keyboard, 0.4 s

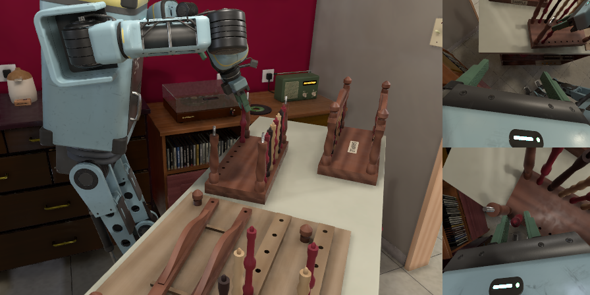R 90 415 1243, 39 91 15, 38 -1 -92, 32. L -30 288 1530, 52 76 -38, -59 0 -81, 110. Base. Camera 585, 1 42 91, 100 -2 0

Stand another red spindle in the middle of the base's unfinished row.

R> r24 s5
